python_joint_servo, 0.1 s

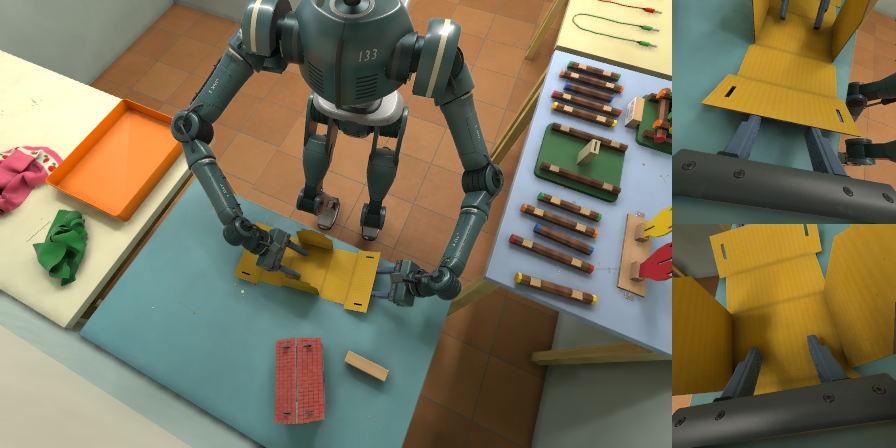R joints 65 29 -88 73 -66 47 -65, 519 -21 17, 1 71 -71, 100 -1 0, 57. L joints 39 38 -36 70 -86 80 -81, 518 204 27, 1 -72 -69, -100 0 -1, 55. Torso joints 372. Base. Camera 765 184 945, -39 -14 -91, -27 96 -3
right.servo_j([1.137, 0.506, -1.531, 1.273, -1.159, 0.816, -1.141])
right.gripper.move(0.057)
left.servo_j([0.684, 0.656, -0.631, 1.221, -1.493, 1.403, -1.409])
left.gripper.move(0.055)
torso.move(0.372)
base.move(0.000, 0.000, 0.000)

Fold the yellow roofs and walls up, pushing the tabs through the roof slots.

right.servo_j([1.134, 0.502, -1.537, 1.267, -1.166, 0.813, -1.141])
left.servo_j([0.651, 0.610, -0.552, 1.179, -1.416, 1.429, -1.471])
